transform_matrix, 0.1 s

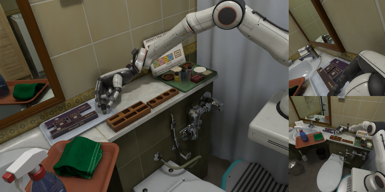R 671 484 47, -46 76 -46, 85 52 2, 4, tips 22 49 177, 22 85 178, 10 63 93, -14 60 82, -31 58 75. Base. Camera -34 878 577, 63 -55 -55, -71 -69 -12
matrix: -0.255 0.853 -0.456 0.671 0.378 0.522 0.765 0.484 0.890 0.022 -0.455 0.047; gripper: 0.004; thumb: 0.022 0.049 0.177; index: 0.022 0.085 0.178; middle: 0.010 0.063 0.093; ring: -0.014 0.060 0.082; little: -0.031 0.058 0.075
base: 0.000 0.000 0.000

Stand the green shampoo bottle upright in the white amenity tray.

matrix: -0.255 0.853 -0.455 0.670 0.378 0.521 0.765 0.484 0.890 0.023 -0.455 0.046; gripper: 0.000; thumb: 0.022 0.054 0.175; index: 0.023 0.080 0.177; ring: -0.014 0.060 0.083; little: -0.030 0.058 0.075
